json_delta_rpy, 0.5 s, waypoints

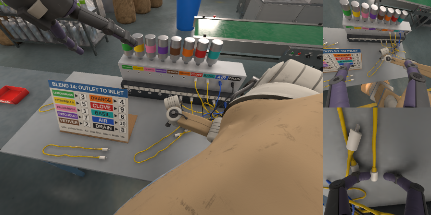R 272 -434 3, -16 -27 -95, 98 -11 -14, 26, tips 0 -22 130, 0 21 131. L 365 -165 555, 11 -57 -82, -83 -51 25, 126, tips 0 75 146, 0 -74 147. Base. Head -45 52. Camera 67 -55 704, 43 -43 -79, -71 -71 0

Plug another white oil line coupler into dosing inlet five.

{"right": {"position": {"x": 9.6, "y": -0.6, "z": -4.1}, "rotation": {"roll": -1.0, "pitch": -7.9, "yaw": 3.5}, "grip": 0.13, "thumb": {"thumb_x": 0.0, "thumb_y": 4.1, "thumb_z": 0.2}, "index": {"index_x": 0.0, "index_y": -5.9, "index_z": -0.6}}, "left": {"position": {"x": -0.2, "y": -0.4, "z": -0.1}}, "base": {"forward": 0.1, "left": -0.1, "turn_left": 0.0}}
